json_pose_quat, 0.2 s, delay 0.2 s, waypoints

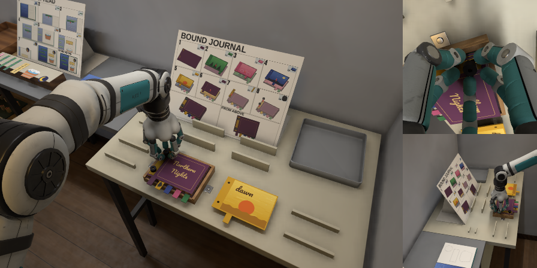R 594 401 51, 0 0 -100, 66 -75 0, 28, tips 0 -22 147, 21 -7 146, 13 17 146, -13 17 146, -20 -7 146. Base. Camera 346 -121 703, 41 56 -72, 78 -62 -3
{"arm": {"position": [0.594, 0.401, 0.051], "rotation": [0.002, -0.935, -0.355, -0.001], "gripper": 0.028, "thumb": [0.000, -0.022, 0.147], "index": [0.021, -0.007, 0.146], "middle": [0.013, 0.017, 0.146], "ring": [-0.013, 0.017, 0.146], "little": [-0.020, -0.007, 0.146]}, "base": [0.000, 0.000, 0.000]}

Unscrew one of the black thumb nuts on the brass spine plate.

{"arm": {"position": [0.594, 0.401, 0.052], "rotation": [0.002, -0.991, -0.136, -0.001], "gripper": 0.027, "thumb": [0.000, -0.020, 0.146], "index": [0.020, -0.007, 0.147], "middle": [0.013, 0.018, 0.146], "ring": [-0.013, 0.016, 0.146], "little": [-0.021, -0.007, 0.146]}}
